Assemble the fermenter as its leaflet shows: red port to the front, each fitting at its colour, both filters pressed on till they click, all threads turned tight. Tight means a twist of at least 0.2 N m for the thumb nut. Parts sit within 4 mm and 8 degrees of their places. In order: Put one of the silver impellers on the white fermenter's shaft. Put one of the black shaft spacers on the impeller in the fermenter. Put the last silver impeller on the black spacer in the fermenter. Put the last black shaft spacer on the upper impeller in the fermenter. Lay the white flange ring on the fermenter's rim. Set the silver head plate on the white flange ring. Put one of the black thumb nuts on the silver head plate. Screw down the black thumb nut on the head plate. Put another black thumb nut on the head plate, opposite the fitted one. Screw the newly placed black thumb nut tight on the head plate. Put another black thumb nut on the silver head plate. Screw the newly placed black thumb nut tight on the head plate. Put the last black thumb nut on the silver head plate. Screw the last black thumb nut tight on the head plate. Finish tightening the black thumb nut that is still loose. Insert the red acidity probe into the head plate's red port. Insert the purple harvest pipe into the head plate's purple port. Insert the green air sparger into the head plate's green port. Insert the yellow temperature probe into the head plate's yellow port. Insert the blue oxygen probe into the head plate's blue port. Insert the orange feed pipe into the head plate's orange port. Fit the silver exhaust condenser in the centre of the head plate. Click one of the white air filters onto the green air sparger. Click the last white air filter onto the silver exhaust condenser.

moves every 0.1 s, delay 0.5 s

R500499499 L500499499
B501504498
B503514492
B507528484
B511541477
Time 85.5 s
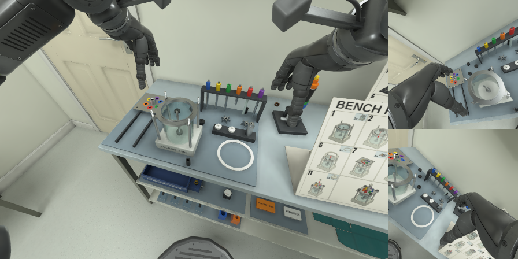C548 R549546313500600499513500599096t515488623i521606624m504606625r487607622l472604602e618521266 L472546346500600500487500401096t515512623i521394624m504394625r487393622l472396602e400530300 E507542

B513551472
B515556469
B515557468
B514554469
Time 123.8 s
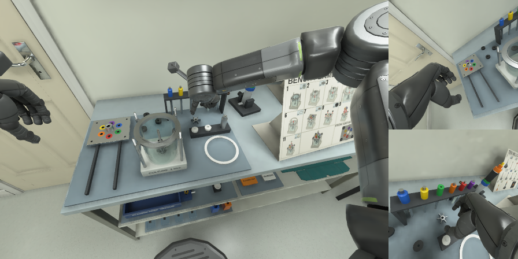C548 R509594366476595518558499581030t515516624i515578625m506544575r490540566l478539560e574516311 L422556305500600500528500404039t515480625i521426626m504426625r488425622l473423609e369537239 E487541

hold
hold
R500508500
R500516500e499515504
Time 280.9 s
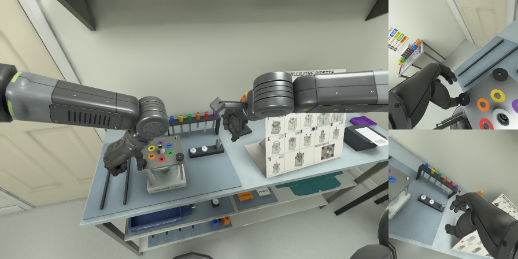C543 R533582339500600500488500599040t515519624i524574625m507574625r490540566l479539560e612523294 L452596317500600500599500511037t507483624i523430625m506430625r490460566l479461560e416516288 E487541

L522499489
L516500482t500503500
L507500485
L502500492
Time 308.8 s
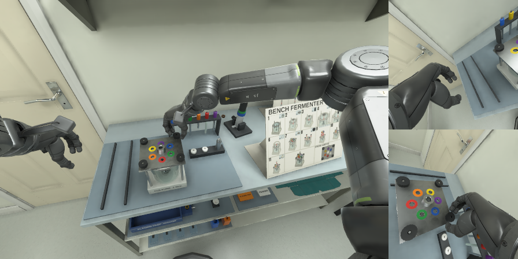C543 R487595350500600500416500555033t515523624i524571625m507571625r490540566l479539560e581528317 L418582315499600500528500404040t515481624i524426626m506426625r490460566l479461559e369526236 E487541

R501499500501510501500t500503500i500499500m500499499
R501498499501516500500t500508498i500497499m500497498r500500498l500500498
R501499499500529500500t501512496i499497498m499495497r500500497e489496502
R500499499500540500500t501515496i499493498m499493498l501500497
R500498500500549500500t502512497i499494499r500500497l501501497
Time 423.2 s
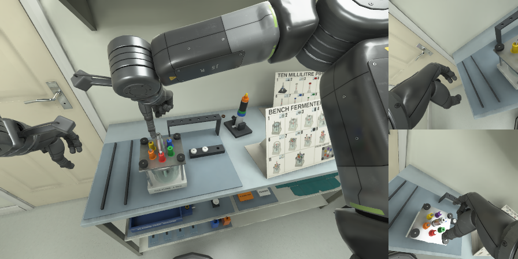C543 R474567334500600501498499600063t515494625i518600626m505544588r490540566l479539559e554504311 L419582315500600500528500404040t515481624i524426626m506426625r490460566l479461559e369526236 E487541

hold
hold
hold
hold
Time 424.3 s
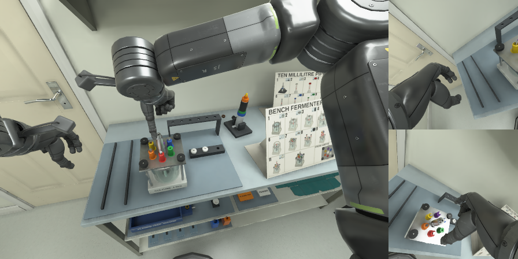C543 R477568337500600501499499600062t515494624i515599625m506543574r490540566l479539559e555505311 L419582315500600500528500404040t515481624i524426626m506426625r490460566l479461559e369526236 E487541

R527539525500508500500t501508499i501494499m500500498r500501498l500500498
R524541522500507500500t500501500i500498500m500501500r500501500l501500500
R521544520500507500500t500503500r500500501e502521508
R518547516500507500500i500498500m500500501r500500501l500500501e499522508
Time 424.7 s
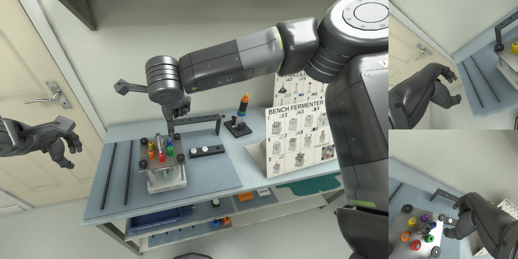C543 R489581349500600500509500600032t515514625i515577625m506543574r490540566l479539559e564513315 L419582315499600500528500404040t515481624i524426626m506426625r490460566l479461559e369526236 E487541

R514549513501507500500t501508499i501492499m500500498r500500498l500500499e496527509
R510551508501506500500t500501500i500499500m500500501r499500500l500500501e493530509
R508549505501506500500t500506499i500495499m500500499r500500499l500500499
R505542502500505501500t499497501i499504501m500500501r500500501l500500501
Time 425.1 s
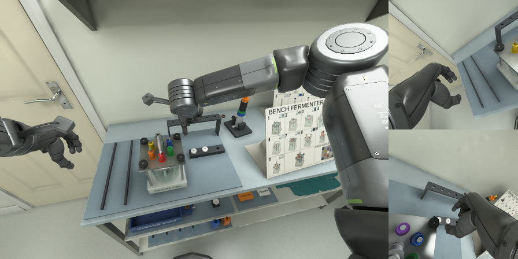C543 R498595357500600500518500598025t515519624i515574625m506543574r490541565l479539559e567520318 L418582315500600500528500404040t515481624i524426626m506426625r490460566l479461559e369526236 E487541

R503532501500504501500
R502518500m500500501
R501507499t500499500i500501500
hold
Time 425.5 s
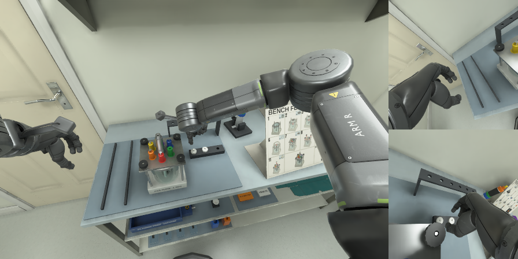C543 R502616362500600500527500596019t515522624i515570625m506543573r490540565l479539559e565530321 L418582315500600500528500404040t515481624i524426626m506426625r490460566l479461559e369526236 E487541

hold
hold
R501507499
R500516499
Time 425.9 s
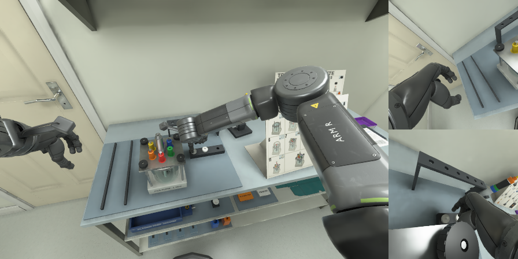C543 R503627363500600500532500595023t515520625i515573626m506543574r490540566l478539560e563539323 L418582315500600500528500404040t515481624i524426626m506426625r490460566l479461559e369526235 E487541

R500520499
R501515499
R501509499
hold
hold
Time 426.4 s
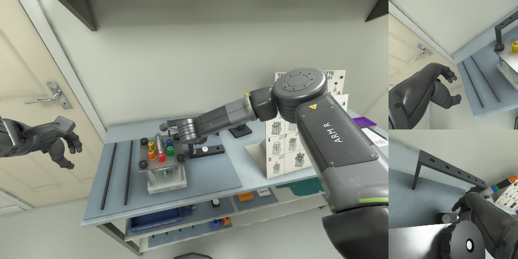C543 R503629363500600500532500595023t515521625i515573625m506543574r490540566l478539560e562540323 L418582315500600500528500404040t515481624i524426626m506426625r490460566l479461559e369526236 E487541

hold
Rt500507500i500494500
Rt500512500i500489500
Rt500505500i500497500
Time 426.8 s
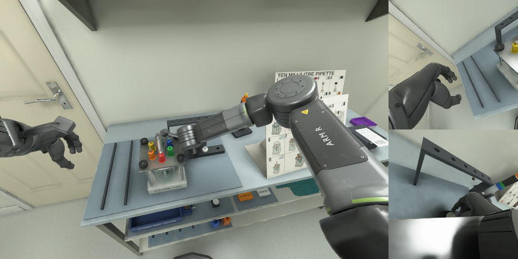C543 R503635363500600500532500595023t515521625i515573625m506543574r490540566l478539560e561544324 L418582315500600500528500404040t515481624i524426626m506426625r490460566l479461559e369526236 E487541

Rt501503498i501494498m500500499r500500499l500500499
Rt502508497i502489497m500500497r500500497l501500497
hold
R501499499t501510498i501487497m500500497r500500497l501501497
Rt502511497i501486496m500500497r500500497l501501497
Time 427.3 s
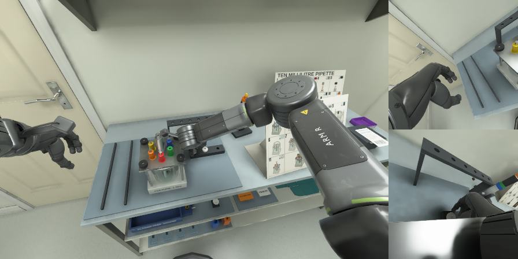C543 R503635363500600500532500595017t514526625i515572626m506543574r490540566l478539560e561544324 L418582315500600500528500404040t515481624i524426626m506426625r490460566l479461559e369526236 E487541

Rt502513497i501484496m500500497
Rm500500497r500500497l500500498
Rm500500497l500500498
Rt502512497m500500497r500501497l500500498
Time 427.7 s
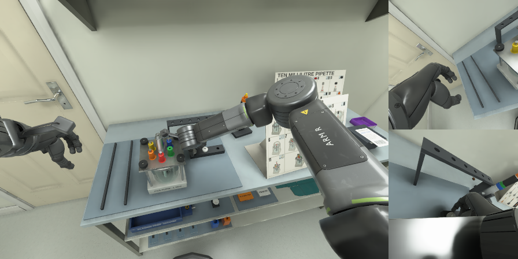C543 R503635363500600500532500595017t514526624i516572626m506543571r490540563l479539557e561544323 L418582315500600500528500404040t515481624i524426626m506426625r490460566l479461559e369526235 E487541

R502498499t502511497i501486497m500500497l500501498
R502497499t502510497i501487497m500500497r500501498
Rt502509498i501488497m500501498l500501499
Rr499501499l500501499
Rt503509498i501487497m500501499
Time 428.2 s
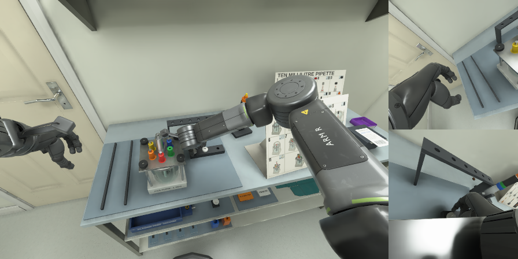C543 R503635363500600500531500595017t514526624i515572625m506543567r490540560l479540554e561544323 L418582315500600500528500404040t515481624i524426626m506426625r490460566l479461559e369526235 E487541

R501497500t503510498i501486497r499501499
hold
hold
R501498499
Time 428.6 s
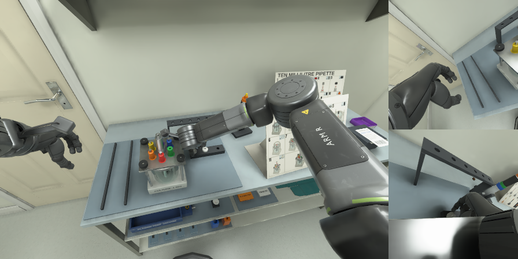C543 R503635363499600500531501595017t513526624i516572625m506544563r490541557l478541551e561544323 L418582315500600500528500404040t515481624i524426626m506426625r490460566l479461559e369526235 E487541

Rt503509498i501489498r500501499
R501499499t502508498i500490498
Rt502507498i500491498
Rt502505499i500493498
Rt502504499i500494498
Rt502505499i500493498m500500501r500500501
Rt502504499i500494499m500500502l500500501
R501498499t502500500i500501501m500499505r500497503l501499504
R501497500t502496500i500505501m500498508r500498505l501498506
R501498500t501495501i500505501m500499509r500498508l501498506
Rt500495501
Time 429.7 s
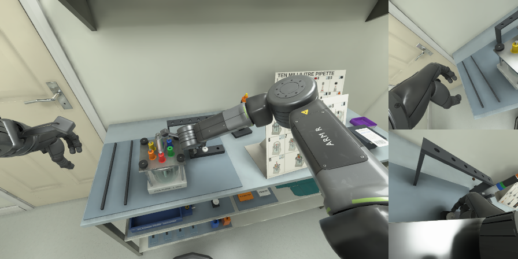C543 R503635363500600500531500595017t513526624i516571625m506545563r490543556l478542551e561544323 L418582315500600500528500404040t515481624i524426626m506426625r490460566l479461559e369526235 E487541

Rm500500502r500500504l500499503
Rt500499500m500501501r500500502
hold
hold
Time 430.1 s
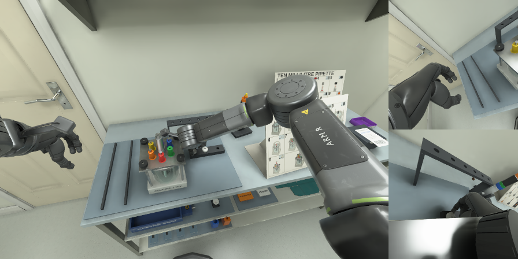C543 R503635363500600500532500595015t515526624i516568625m506543568r490541559l479541554e561544324 L418582315500600500528500404040t515481624i524426626m506426625r490460566l479461559e369526236 E487541

Rm500500501
hold
Rt500503500i499497500
Rt500508500i500492500
Rt500512500i500489500
Rt500503499i500496499
